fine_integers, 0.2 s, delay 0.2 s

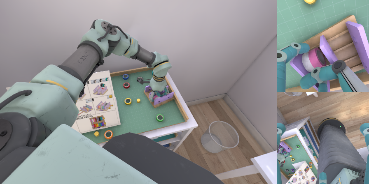R 334 -334 543, 0 0 -100, -99 11 0, 142, tips 0 -82 147, 71 41 147, -71 41 147. L 550 177 56, 0 1 -100, 56 83 1, 53, tips 0 -29 102, 32 -19 147, -33 -18 146. Base. Head 29 52. Camera 92 36 686, 54 30 -79, 49 -87 0
33357,-33350,54292,20997,-23342,-73,14210,0,-8185,14667,7073,4082,14673,-7075,4083,14672,54976,17650,5583,-9224,-30025,-131,5279,0,-2865,10193,3203,-1857,14709,-3270,-1836,14632,0,0,0,5118,9016

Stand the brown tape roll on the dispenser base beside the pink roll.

33345,-33353,54295,20993,-23338,-64,14210,0,-8180,14669,7068,4079,14675,-7068,4079,14675,55023,17718,11125,-9224,-30029,-127,5306,0,-2866,10188,3217,-1879,14708,-3291,-1836,14625,0,-1,0,5100,9015
